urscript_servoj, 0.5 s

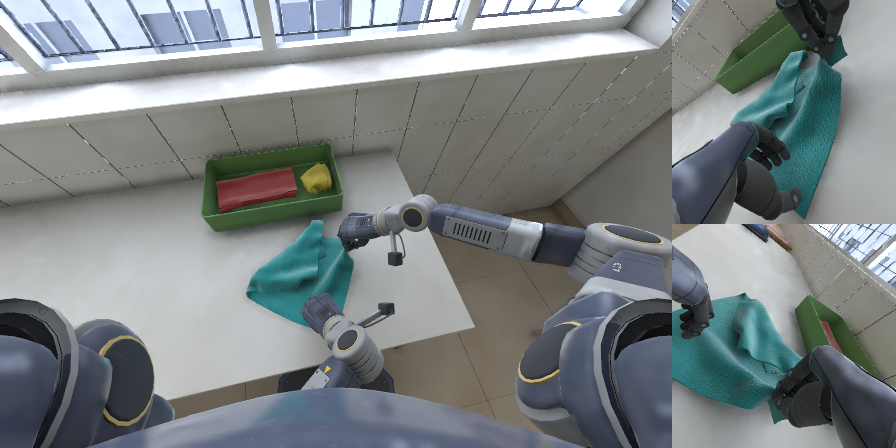R joints 47 65 -112 94 88 -33 -38, 416 -39 861, 3 11 -99, 22 97 12, 0, tips 14 43 123, 21 48 125, 1 52 127, -13 47 121, -27 49 109. L joints 23 -35 -67 101 -71 -80 83, 243 21 811, 2 2 -100, -81 -59 -3, 38, tips 15 -20 125, 21 -73 125, 4 -73 125, -13 -73 122, -28 -75 109. Torso joints 638. Base. Head 0 58. Camera 101 -1 1485, 53 0 -85, 0 -100 0
servoj([0.8242, 1.1348, -1.9588, 1.6421, 1.5432, -0.5703, -0.6631]) # right
rq_move(255) # right
set_thumb([0.014, 0.043, 0.123]) # right
set_index([0.021, 0.048, 0.125]) # right
set_middle([0.001, 0.052, 0.127]) # right
set_ring([-0.013, 0.047, 0.121]) # right
set_little([-0.027, 0.049, 0.109]) # right
servoj([0.4002, -0.6194, -1.1720, 1.7584, -1.2396, -1.3907, 1.4560]) # left
rq_move(155) # left
set_thumb([0.015, -0.020, 0.125]) # left
set_index([0.021, -0.073, 0.125]) # left
set_middle([0.004, -0.073, 0.125]) # left
set_ring([-0.013, -0.073, 0.122]) # left
set_little([-0.028, -0.075, 0.109]) # left
set_torso([0.638])
set_base([0.000, 0.000, 0.0000])
set_head([0.0001, 1.0106])

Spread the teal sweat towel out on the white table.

servoj([0.8232, 1.1343, -1.9575, 1.6397, 1.5456, -0.5714, -0.6654]) # right
set_thumb([0.019, 0.071, 0.108]) # right
set_index([0.019, 0.030, 0.116]) # right
set_middle([0.004, 0.041, 0.120]) # right
servoj([0.3962, -0.6027, -1.1476, 1.7025, -1.2275, -1.3559, 1.4984]) # left
set_index([0.021, -0.074, 0.125]) # left
set_base([0.000, 0.000, -0.0002])
